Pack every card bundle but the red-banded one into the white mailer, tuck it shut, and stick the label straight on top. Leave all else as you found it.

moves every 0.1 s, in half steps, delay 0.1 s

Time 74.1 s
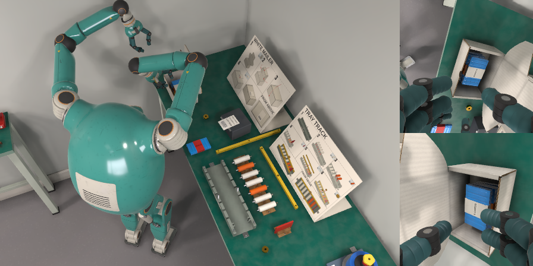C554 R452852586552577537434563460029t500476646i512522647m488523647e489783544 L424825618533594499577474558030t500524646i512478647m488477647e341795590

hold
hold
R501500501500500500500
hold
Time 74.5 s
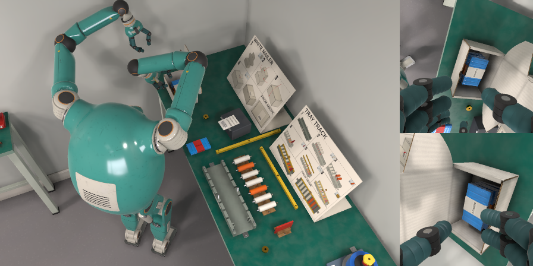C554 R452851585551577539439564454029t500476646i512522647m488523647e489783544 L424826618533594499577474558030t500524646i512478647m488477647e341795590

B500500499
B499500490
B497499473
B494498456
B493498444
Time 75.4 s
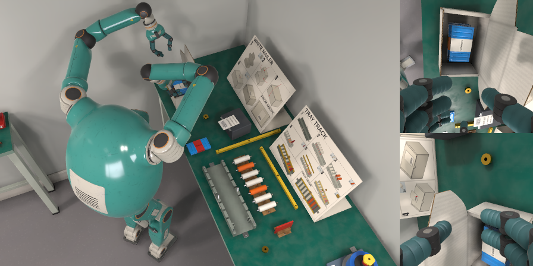C554 R476852566559577525429564471029t500476646i512522647m488523647e502783516 L457826605531595490589474537030t500524646i512478647m488477647e369795598

B498499481
hold
hold
hold
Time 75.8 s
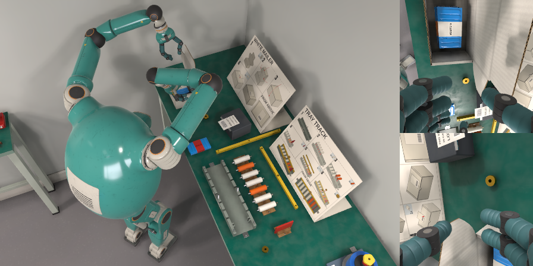C554 R478852563560577523428564473029t500476646i512522647m488523647e503783513 L461826602531595490590474534030t500524646i512478647m488477647e373795599

hold
hold
hold
hold
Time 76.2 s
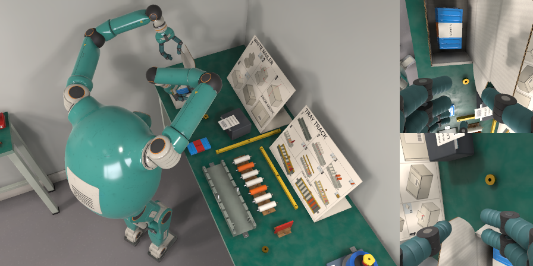C554 R478851563560577523428564473029t500476646i512522647m488523647e503783513 L461825603531594490590474534030t500524646i512478647m488477647e373795598

L512498517
L524494536
L540492557
L549494571
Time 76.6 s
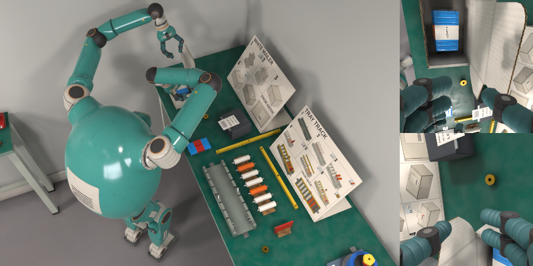C554 R478852563560577523428564473029t500476646i512522647m488523647e503783513 L466824610531594489590474534030t500524646i512478647m488477647e380794597

L544504561
L531510543
L516508524
hold
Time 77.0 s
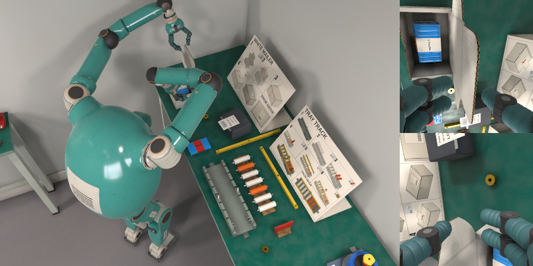C554 R478852563560577523428564473029t500476646i512522647m488523647e503783513 L473826620531594489590474534030t500524646i512478647m488477647e392793594

hold
L499500501500500500500
hold
hold
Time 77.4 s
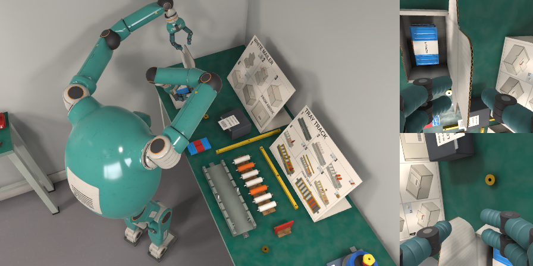C554 R478852563560577523428564473029t500476646i512522647m488523647e503783513 L473826620531594489590474534030t500524646i512478647m488477647e392793594

L504514496501500496500
L505530494504498490500t500496500i500504500m500504500
L507540496507498487500t500495500i500505500m500505500
L508540497507498484500t500495500i500505500m500505500
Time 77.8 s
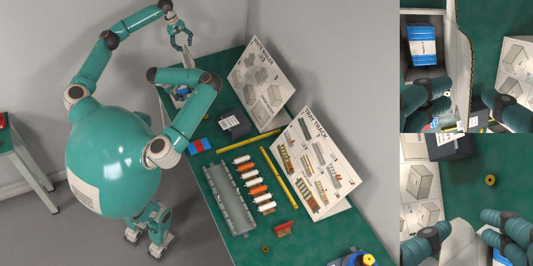C554 R478852563560577523428564473029t500476646i512522647m488523647e503783513 L474831619537593492588468534024t500521646i512480647m488480647e387797596

L511536497507500484500t500495500i500505500m500505500
L510530498505500486500t500495500i500505500m500505500
L506516497504500490500t500495500i500505500m500505500
Lt500495500i500505500m500505500
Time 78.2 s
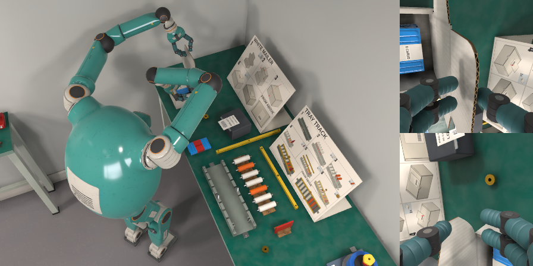C554 R478852563560577523428564473029t500476646i512522647m488523647e503783513 L476837619545589496585459533014t500516646i512485647m488485647e381803598

Lt500495500i500505500m500505500
Lt500495500i500506500m500505500
Lt500495500i500506500m500505500
Lt500500499i500501500m500506500
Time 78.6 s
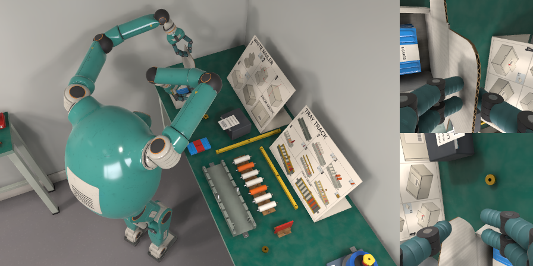C554 R478852563560577523428564473029t500476646i512522647m488523647e503783513 L476837619546589496584458533004t500511646i512490647m488490647e381803598

Lt500495498i500505498m500503499
Lt500486494i500511495m500508496
R502498504 L500500500500500497500t500478489i500517492m500513493
R509492520 L494502500504500487500t500477487i500519491m500516492
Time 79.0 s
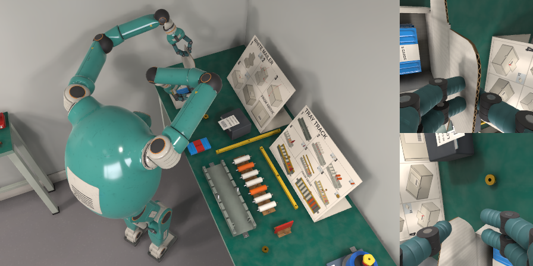C554 R478851563560577523428564473029t500476646i512522647m488523647e503783513 L476837619546588496584457533000t500509645i512491647m488493646e380803598

R518488539 L489504498509500476500i500520490
R539494561 L481506496513500468500m500516492
R555504573 L481508496513502466500
R554510565500498500500 L481512496513502466500i500519491
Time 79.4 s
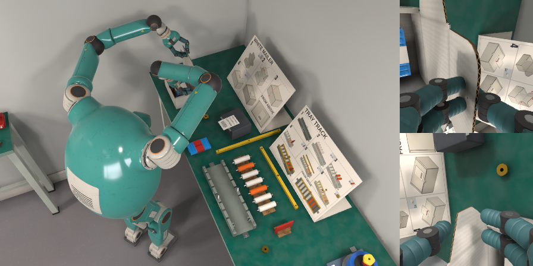C554 R488851577560577522428564473029t500476646i512522647m488523647e503784513 L473838617566575503571436528000t500509645i512492647m488494646e365809600

R541510547 L481514496514500464500
R522506523 L477520495514500464500
L477526495514500464500
L477534495513500466500
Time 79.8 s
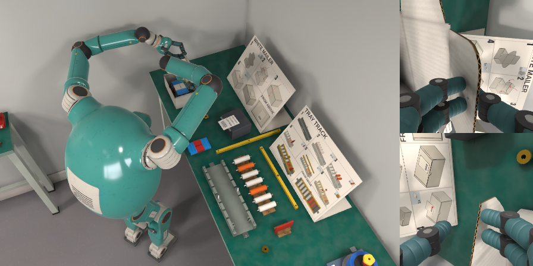C554 R492852581560577523428564473029t500476646i512522647m488523647e503787514 L469840616581557510554419521000t500509645i512492646m488494646e349816599

R500500503 L477542495512500470500
L481550496509500476500
L487554499508500480500
R500500500 L493550502507500484500
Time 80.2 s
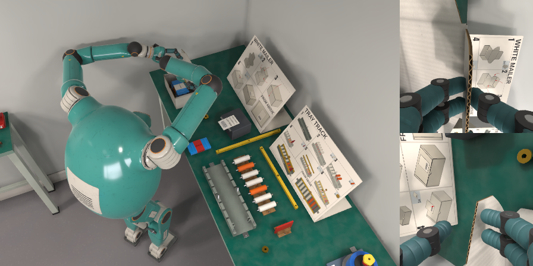C554 R492852581560577523428564472029t500476646i512522647m488523647e503787514 L465849614592538513536408514000t500507644i512493646m488493646e339826595

L497546503505500489500
L499530504503500494500t500481490m500518491
L499516504t500486493i500513494m500514493
Lt500495498i500505498m500505498
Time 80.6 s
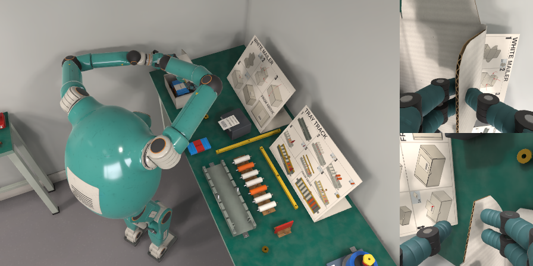C554 R492852581560577523429564473029t500476646i512522647m488523647e503787514 L465853614593533513532406512000t500506643i512493647m488492647e337831593

Lt500501500i500499500m500500499
Lt500503500i500498499m500499499
Lt500503500i500497499m500498499
Lt500504500i500496500m500496500
